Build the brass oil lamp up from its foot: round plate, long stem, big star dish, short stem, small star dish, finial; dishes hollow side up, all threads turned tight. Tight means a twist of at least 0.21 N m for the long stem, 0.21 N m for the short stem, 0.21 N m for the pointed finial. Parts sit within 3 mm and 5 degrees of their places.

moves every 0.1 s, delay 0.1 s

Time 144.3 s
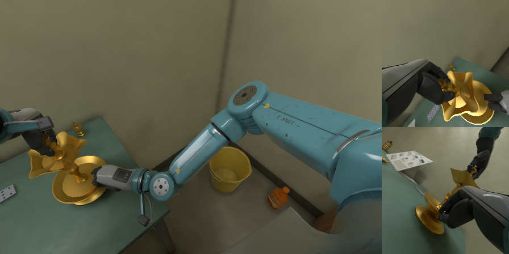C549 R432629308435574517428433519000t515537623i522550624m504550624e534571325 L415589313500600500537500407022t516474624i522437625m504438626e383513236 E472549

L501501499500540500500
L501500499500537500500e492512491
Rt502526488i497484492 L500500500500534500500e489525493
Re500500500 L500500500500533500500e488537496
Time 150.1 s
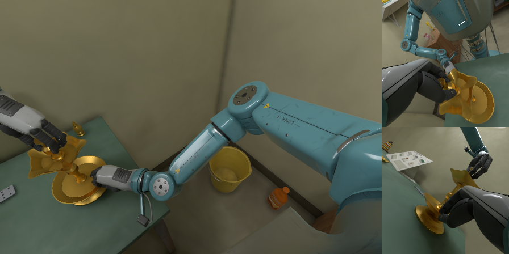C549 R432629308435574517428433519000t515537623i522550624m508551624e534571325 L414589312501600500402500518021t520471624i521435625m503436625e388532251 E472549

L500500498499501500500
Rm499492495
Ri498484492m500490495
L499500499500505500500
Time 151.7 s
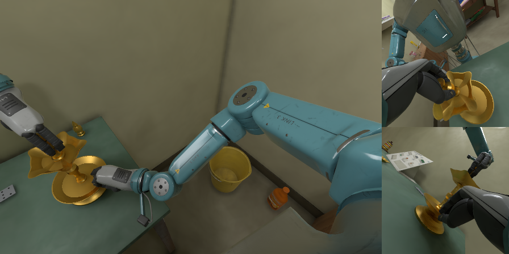C549 R432629308435574517428433519000t515537623i521550624m505550624e534571325 L414589312501600500413501549021t518471624i520435625m503436625e395533259 E472549

hold
L499500499500509500500
L499500498500517500500t494475490
L499500499499513501500
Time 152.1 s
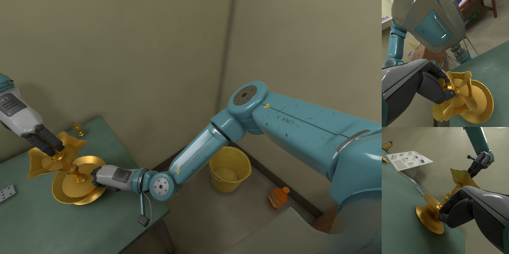C549 R432629308435574517428433519000t515537623i521550624m505550624e534571325 L414589312501600500415500553021t518471624i520435625m503436625e396533260 E472549

L499500499499506501500
hold
L499500499500501500500t493475490
L499500499500502500500e501497499
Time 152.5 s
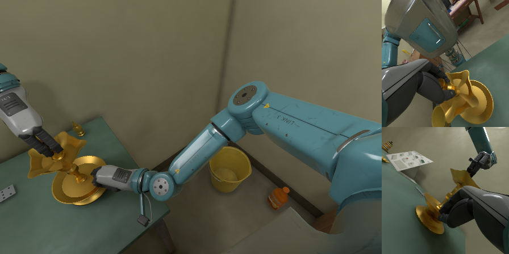C549 R432629308435574517428433519000t515537623i521550624m505550624e534571325 L414589312500600500422500562021t518471624i520435625m503436625e399534262 E472549

L499500499500507500500e505497502
L499500499500511501500t492475490
L499500499500509501500
hold
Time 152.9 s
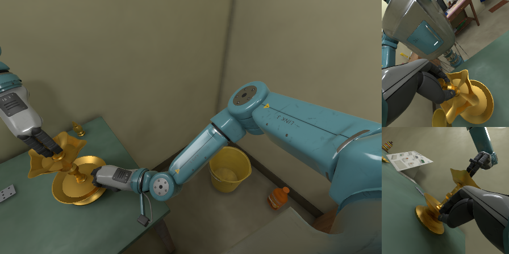C549 R432629308435574517428433519000t515537623i521550624m505550624e534571325 L414589312500600500426500568021t518471624i520435625m503436625e400534263 E472549

hold
Lt492475490i500516494m502512495
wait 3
L501500501
Li499514495
hold
hold
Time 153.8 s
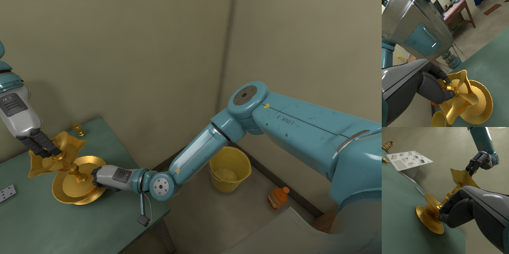C549 R432629308435574517428433519000t515537623i521550624m505550624e534571326 L414589312500600500428500570020t516471623i522437624m504435626e401534264 E472549

L501500500500507500500
L501500500500512500500
L501500501499509500500
hold
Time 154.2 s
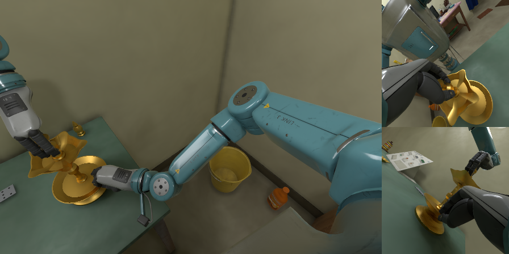C549 R432629308435574517428433519000t515537623i521550624m505550624e534571326 L414589312500600500435500576020t517471623i521438624m504435626e402534265 E472549

L501500501500502500500
Rt501526487 L502500501
hold
L502500501500504500500i499510496m501514494
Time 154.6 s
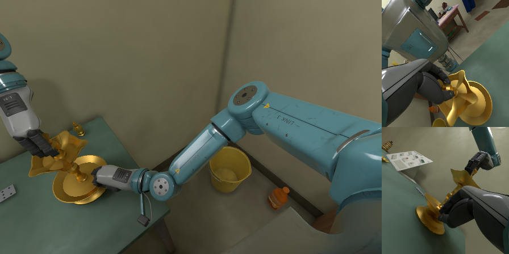C549 R432629308435574517428433519000t515537623i521550624m505550624e534571326 L413589312500600499436500577019t515471623i521440624m504434626e404534265 E472549

L502500501500510500500
L502500500500510500500
L502500500500506500500
hold
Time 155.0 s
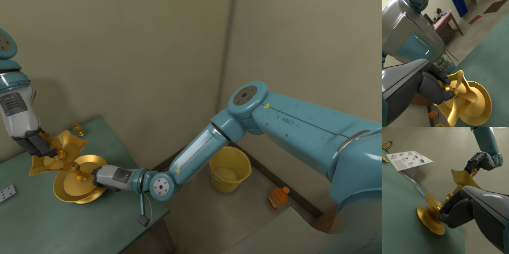C549 R432629308435574517428433519000t515537623i521550624m505550623e534571325 L413589312500600500444500583018t514471623i521442623m504435626e405534266 E472549

Lt496474490i500506498
hold
Rt500514495i499492496m500496498 Lt498487496i500502499m500507497
Rt500500501i500499500m500499500 Lt501500500i499500500m500501500
Rt500499500i500501500m500501500 Lt500501500i500499500m500499500
Rt500499499i500502500m500502500 Lt500501500i500498500m500498500
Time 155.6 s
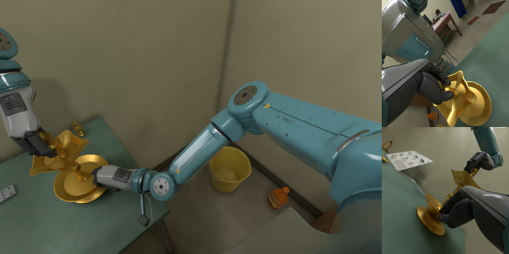C549 R432629308435574517428433519000t515536624i520550625m505550623e534571326 L413589312500600500445500583018t513472624i521445622m504434626e406534267 E472549

Rt500499499i500502500m500503500 Lt499501499i500497500m500497500
Rt500498500i500503500m500503500 Lt499501499i500496500m500497500
Rt500491501i501513500m500512501 Lt500507500i500487502m500492500
Rt500489501i501517500m500514501 Lt501512501i500482503m500490500
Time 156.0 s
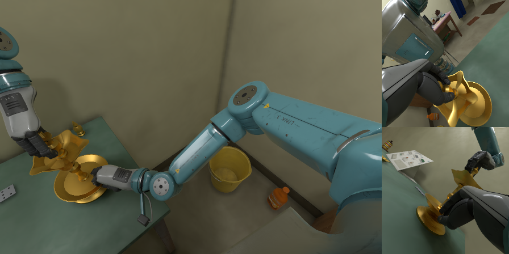C549 R432629308435575517428433519004t515534623i520553625m505553623e534571325 L413589312500600500445500584024t513475623i521441622m504431626e406534267 E472549

Rt500492501i500513501m499513502 Lt502512501
Lt501505500i500492501
Ri500501500 Lt501500500i500496500
Rm500502500
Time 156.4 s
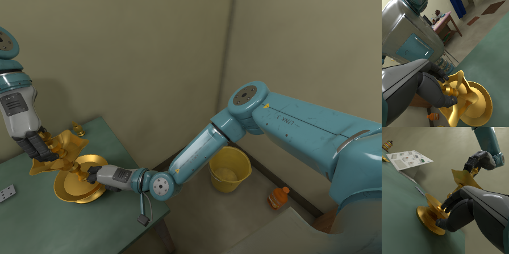C549 R432629308435574517428433519029t515524624i521569626m504568625e534571325 L414589312500600500445500584049t515487624i521424625m504422626e406534267 E472549

Rm500501500
hold
hold
Lm500500499
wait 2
R504496499 L500493500
R510487497e507490506 L500481500
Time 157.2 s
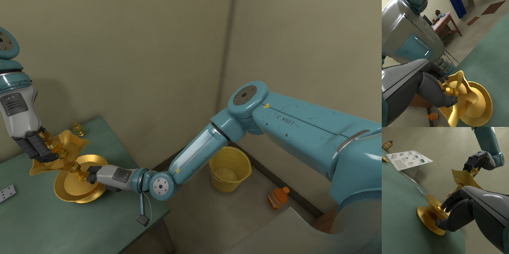C549 R432629308435574517428433519030t515524624i521569625m504569625e534571325 L414589312500600499445500584049t515485624i521422625m504421625e406534267 E472549

R518481496e513485509 L500469500e503479499
R524481495e518486509 L500461500e510467500
R529484497500501499500t500495500i500506500m500506500e523487509 L499460500501499500500t500494500i500505500m500505500e515464500
R533487504500503498500t500492500i500508500m500508500e528487508 L497465501501495499500t500489500i500511500m500511500e516469500
